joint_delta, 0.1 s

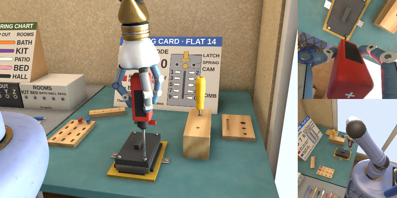R joints -16 37 -71 129 52 47 3, 320 -240 960, 3 -3 -100, -4 -100 3, 42, tips 0 -28 145, 29 16 146, -21 16 145. Torso joints 584. Base. Camera -249 -402 1197, 90 23 -36, 24 -97 -4

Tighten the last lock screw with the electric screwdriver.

R505504508503507494496486t500528487i460479475m531479478
